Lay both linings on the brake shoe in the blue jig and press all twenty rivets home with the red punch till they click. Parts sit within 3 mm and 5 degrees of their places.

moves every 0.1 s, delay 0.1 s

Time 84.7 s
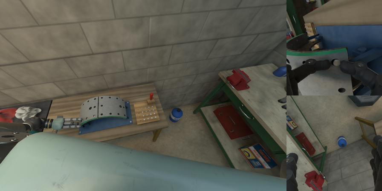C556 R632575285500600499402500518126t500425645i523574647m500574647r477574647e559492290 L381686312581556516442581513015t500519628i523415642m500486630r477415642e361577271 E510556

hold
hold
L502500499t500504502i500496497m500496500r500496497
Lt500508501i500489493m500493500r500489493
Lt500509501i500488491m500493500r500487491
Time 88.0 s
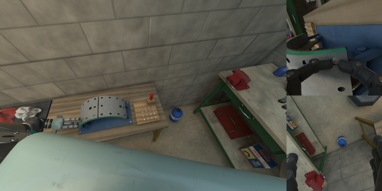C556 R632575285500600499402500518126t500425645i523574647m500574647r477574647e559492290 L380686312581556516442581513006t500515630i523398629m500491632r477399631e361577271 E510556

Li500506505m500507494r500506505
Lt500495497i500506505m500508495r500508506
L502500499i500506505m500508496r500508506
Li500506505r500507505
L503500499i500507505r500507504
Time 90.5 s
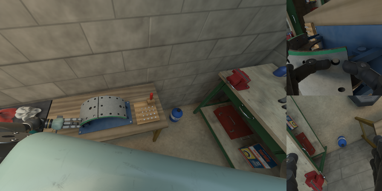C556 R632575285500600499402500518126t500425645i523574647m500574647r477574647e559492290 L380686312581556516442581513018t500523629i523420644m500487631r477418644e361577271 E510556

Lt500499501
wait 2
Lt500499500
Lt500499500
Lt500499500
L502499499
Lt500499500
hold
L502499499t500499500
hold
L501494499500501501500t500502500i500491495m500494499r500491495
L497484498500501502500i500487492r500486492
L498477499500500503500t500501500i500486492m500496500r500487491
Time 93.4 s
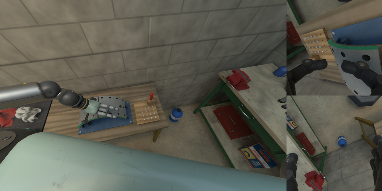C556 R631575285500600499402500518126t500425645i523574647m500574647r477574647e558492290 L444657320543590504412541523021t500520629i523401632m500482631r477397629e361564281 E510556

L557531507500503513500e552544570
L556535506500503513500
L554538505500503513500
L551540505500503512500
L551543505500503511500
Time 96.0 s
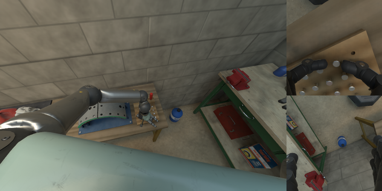C556 R631575285499600499402500518126t500425645i523574647m500574647r477574647e557491289 L499708327500600500406500533018t500519629i523400631m500483631r477397629e434602317 E510556

Lt500496500m500505500
L499499500t500497500m500505500
Lt500496500m500505500
Lm500506500
Lt500500498m500502498r500501501
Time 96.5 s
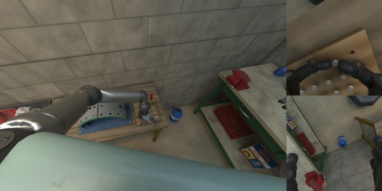C556 R631575285499600499402500518126t500425645i523574647m500574647r477574647e557491289 L499708327500600500406500533007t500514630i523398629m500490631r477397629e434602317 E510556

L499499499t500498497i500503503m500505496r500505504
L499498499i500506505r500506505
L499496499t500497499i500506505m500505498r500506505e501496503
L499492499i500506505r500506505
L498482499i500506505m500504499r500506505
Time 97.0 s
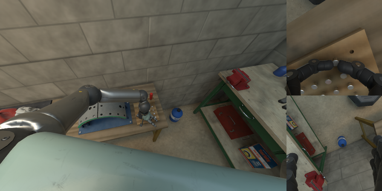C556 R631575285499600499402500518126t500425645i523574647m500574647r477574647e557491289 L499707327500600500406500533005t500514629i523403634m500492630r477403634e434600318 E510556

L493471499500499499500r500507505
L478461498500498495500i500502501r500504503
L461457498500498492500
L451456498500498490500m500504498r500502501
L449457498500497489500i500503502r500501500
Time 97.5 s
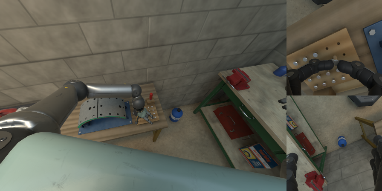C556 R631575285499600499402499518126t500425645i523574647m500574647r477574647e557491289 L487689327508600501405507531005t500514629i523408637m500492630r477410639e408591317 E510556

L449459497500497489500i500505503
L449461497500498489500r500502501e431466465
L447463498500497488500i500504502r500504502e435462457
L446467498500497488500
L443471498500497488500
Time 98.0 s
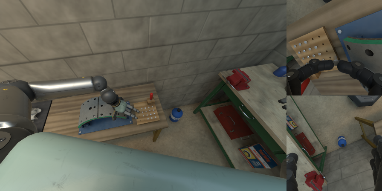C556 R631575285499600499402500518126t500425645i523574647m500574647r477574647e558491289 L460667327528596503407527525005t500514629i523413641m500492630r477414641e372573296 E510556

L441474498500497487500
L439479499501496486500
L438485499501496486500
L436492500501497486500
L436499499501497487500
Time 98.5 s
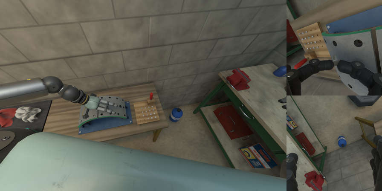C556 R631575285500600499402500518126t500425645i523574647m500574647r477574647e558491290 L428656327550586506415548520005t500514629i523414641m500492630r477415641e356553267 E510556

L436506498501496487500
L438513498501496486500
L440520498501497487500
L442526498501497488500
L445532499501496488500
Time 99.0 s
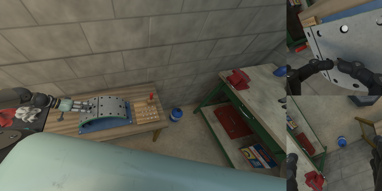C556 R632575285500600499402500518126t500425645i523574647m500574647r477574647e558491290 L394662327569571511428567517005t500514629i523414641m500492630r477415641e356554266 E510556

L449535499500496489500
L458533498500498491500
L468531498501498493500
L486524498500498496500
L502517499500499498500
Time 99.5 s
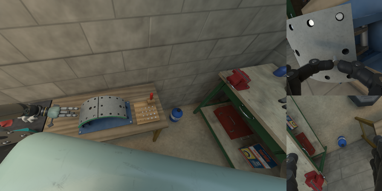C556 R632575285500600499402500518126t500425645i523574647m500574647r477574647e559491289 L371680326580558515441579514005t500514629i523414641m500492630r477415641e363578275 E510556

L508508501
hold
L501499500500499501500
hold
hold
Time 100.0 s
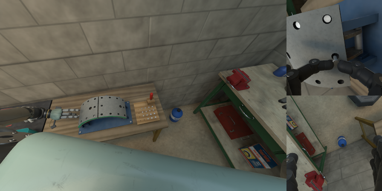C556 R632575285500600499402500518126t500425645i523574647m500574647r477574647e558491290 L372683327581557516441580513005t500514629i523414641m500492630r477415641e364580276 E510556

L502500500
L504501501
L506502501
L506502500
L505502500
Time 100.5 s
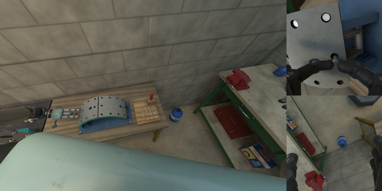C556 R632575285500600499402500518126t500425645i523574647m500574647r477574647e559491290 L374684328581557516441580513005t500514629i523414641m500492630r477415641e364581276 E510556

L505502500
L505502499
L501499499
L501498499
L501498499
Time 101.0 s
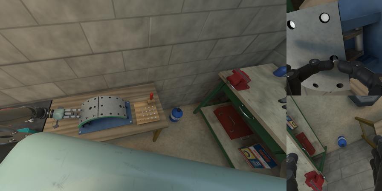C556 R632575285500600499402500518126t500425645i523574647m500574647r477574647e559491290 L375685328581557516441580513005t500514629i523414641m500492630r477415641e365581276 E510556

hold
hold
hold
L496496498
L493493497
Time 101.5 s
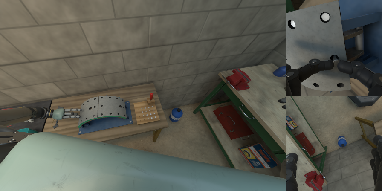C556 R632575285500600499402500518126t500425645i523574647m500574647r477574647e559491290 L374685328581557516441580513005t500514629i523414641m500492630r477415641e364581276 E510556

L494494497
hold
hold
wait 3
L502499499
Lt500496498i500501501m500503499
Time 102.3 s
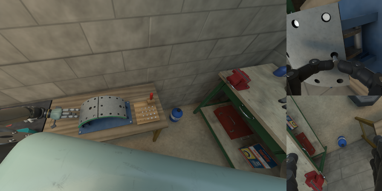C556 R632575285500600499402500518126t500425645i523574647m500574647r477574647e559491290 L373683328581557516441580513005t500514629i523414641m500492630r477415641e364580276 E510556

hold
hold
L502499498
L504500498
L505502498
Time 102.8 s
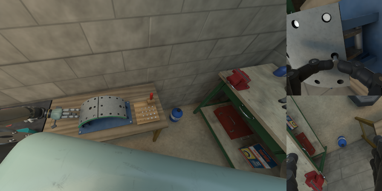C556 R632575285500600499402500518126t500425645i523574647m500574647r477574647e559491290 L373684327581557516441580513005t500514629i523415642m500491631r477415641e364580276 E510556

L505502499
L505502500
L505501500
L505502499
L505501499
